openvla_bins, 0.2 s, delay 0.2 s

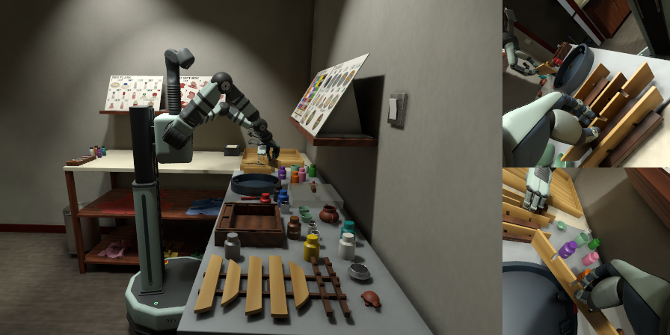R 103 -43 1533, -8 97 24, 82 -7 57, 0, tips 14 34 104, 17 48 104, 3 46 102, -9 34 56. L 58 -23 1836, 1 97 24, 3 -24 97, 13, tips 13 -26 105, 20 -53 106, 5 -50 104, -8 -34 56. Base. Camera 1282, 1 -97 -25

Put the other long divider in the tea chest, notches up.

128 128 128 128 128 128 0 128 128 128 128 128 128 128 128 128 128 128 128 128 128 128 128 128 128 7 129 121 127 126 132 128 127 132 127 128 128 128 128 128 128
